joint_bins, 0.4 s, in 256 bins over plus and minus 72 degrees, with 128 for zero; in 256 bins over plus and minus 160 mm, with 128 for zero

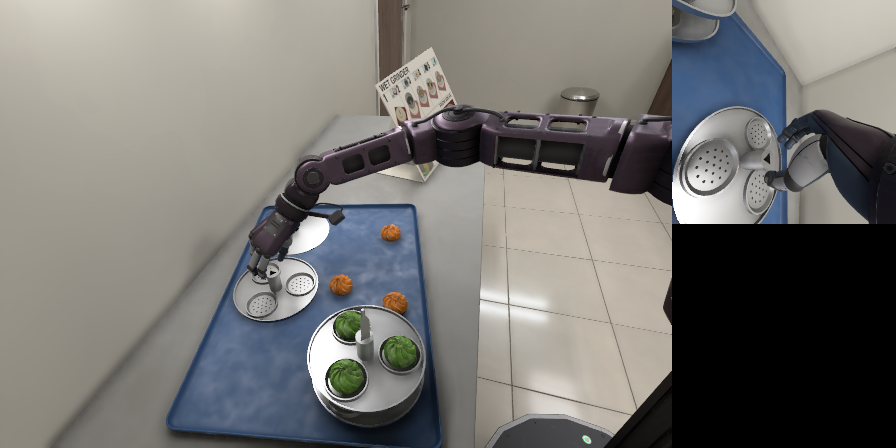R joints 87 38 -98 52 112 -40 -57, 688 -240 75, 30 -17 -94, 58 82 3, 39, tips 13 14 104, 20 66 105, 5 65 106, -8 34 56, -18 33 50. Torso joints 611. Base. Camera 486 258 555, 10 -79 -61, -99 -6 -9

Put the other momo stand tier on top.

127 128 129 127 129 128 126 126 128 128 128 128 128 128 128 128 128 128 128 128 128 128 128 128 128 128 128
